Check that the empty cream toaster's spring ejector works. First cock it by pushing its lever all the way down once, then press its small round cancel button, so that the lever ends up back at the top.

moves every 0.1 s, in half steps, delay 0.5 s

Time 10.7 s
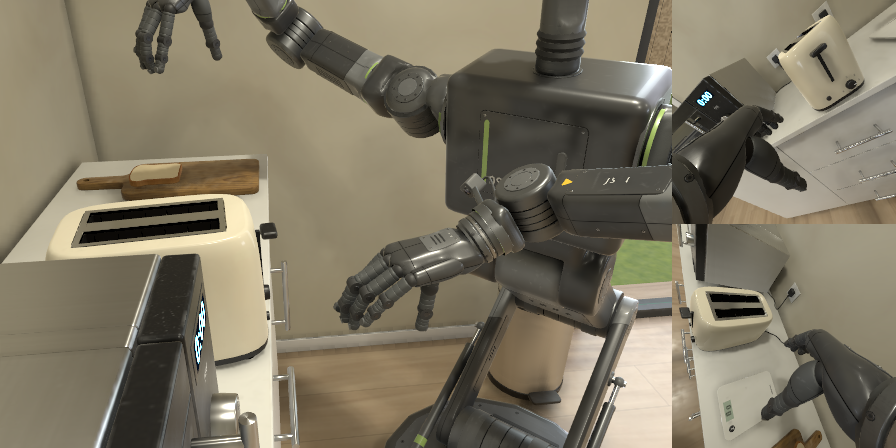C527 R437546477500600500438500422096t515488623i521606624m504606625r487607622l472604602e476549548 L510608393463593492591537520096t516509624i521394624m504397626r488402623l472404606e600547344

hold
Ll500501501
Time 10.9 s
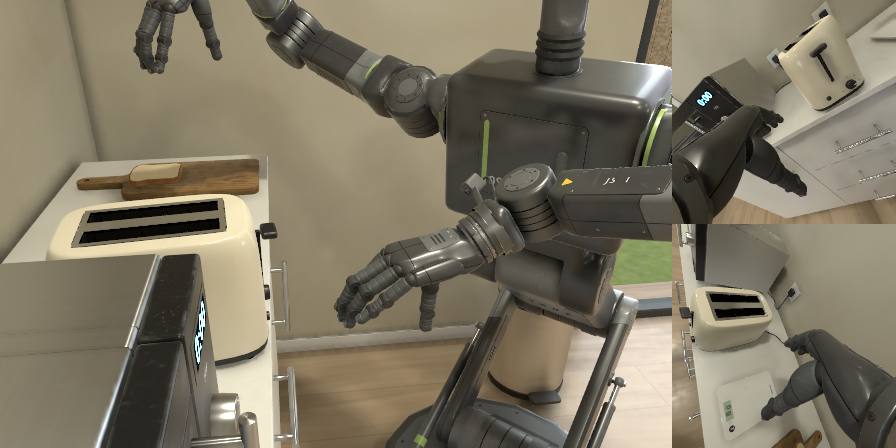C527 R437546477500600500438500422096t515488623i521606624m504606625r487607622l472604602e476549548 L510608393463593492591537520096t515512623i521394624m504394626r488395622l473400605e600547344

hold
Ll499500500
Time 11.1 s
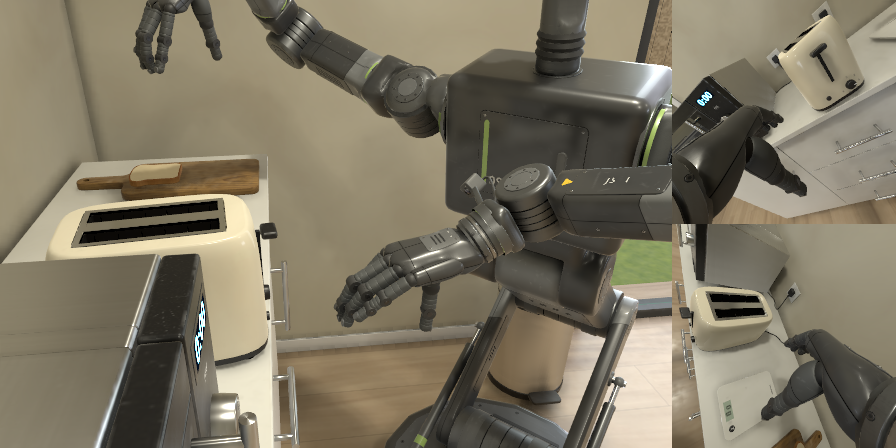C527 R437546477500600500438500422096t515488623i521606624m504606625r487607622l472604602e476549548 L510608393463593492591537520096t515512623i521394624m504394626r488394622l472396602e600547344

Ll500499500
hold
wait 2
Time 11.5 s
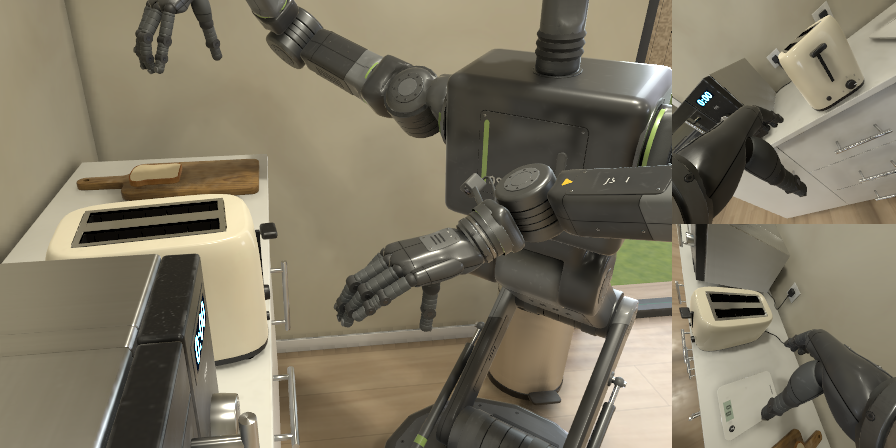C527 R437546477500600500438500422096t515488623i521606624m504606625r487607622l472604602e476549548 L510608393463593492591537520096t515512623i521394624m504394626r488394622l472396602e600547344

hold
hold
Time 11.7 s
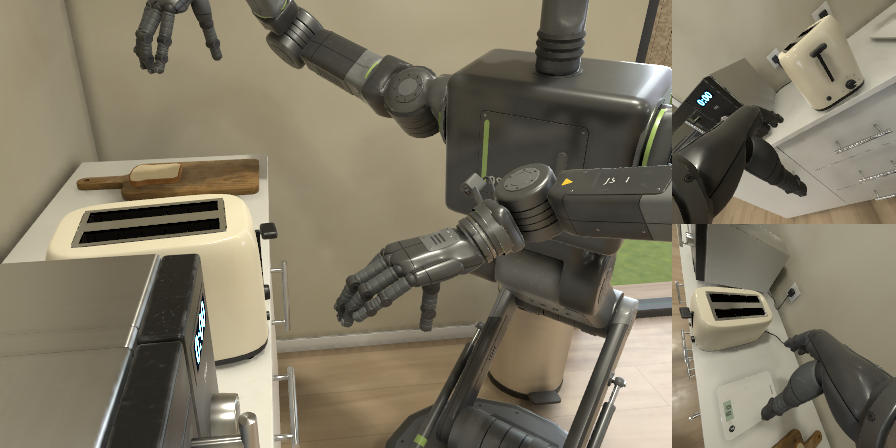C527 R437546477500600500438500422096t515488623i521606624m504606625r487607622l472604602e476549548 L510608393463593492591537520096t515512623i521394624m504394626r488394622l472396603e600547344

hold
hold
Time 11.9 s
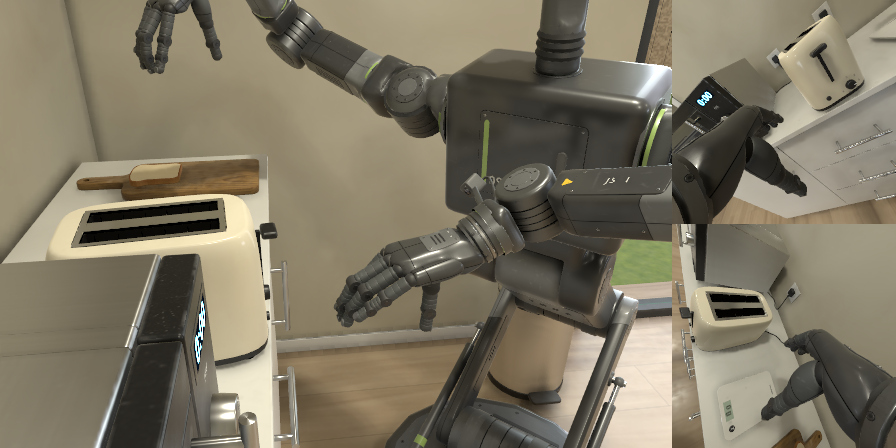C527 R437546477500600500438500422096t515488623i521606624m504606625r487607622l472604602e476549548 L510608393463593492591537520096t515512623i521394624m504394626r488394622l472396602e600547344

hold
hold
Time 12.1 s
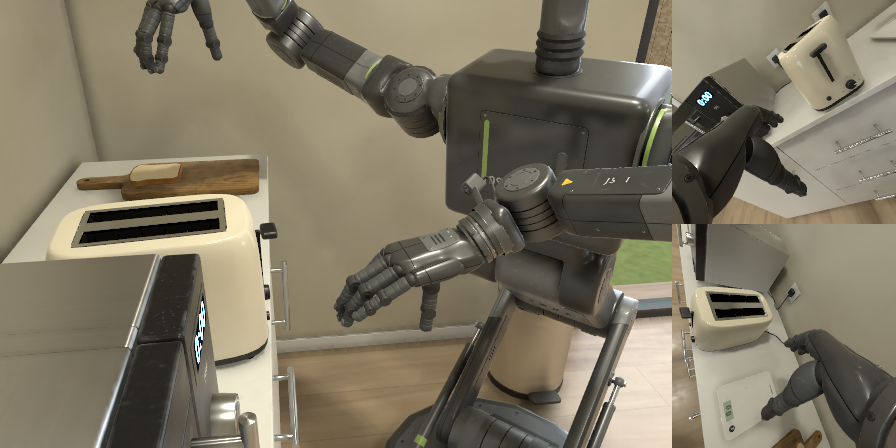C527 R437546477500600500438500422096t515488623i521606624m504606625r487607622l472604602e476549548 L510608393463593492591537520096t515512623i521394624m504394626r488394622l472395602e600547344

done
